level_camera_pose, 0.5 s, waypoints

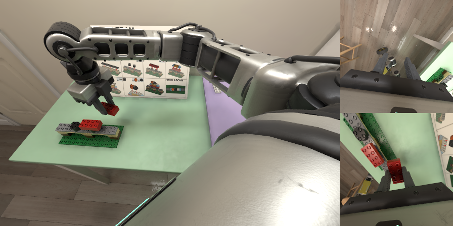R -212 329 276, 0 100 0, 33 0 94, 30. L -463 288 -126, 0 100 0, -15 0 99, 46. Base. Head -37 53. Camera 459, 0 80 61, 100 0 0
R447582319500600500533500594030 L384572219500600500485500599046 B500500500 E500500

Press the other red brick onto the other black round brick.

R419581311500600500512500599001
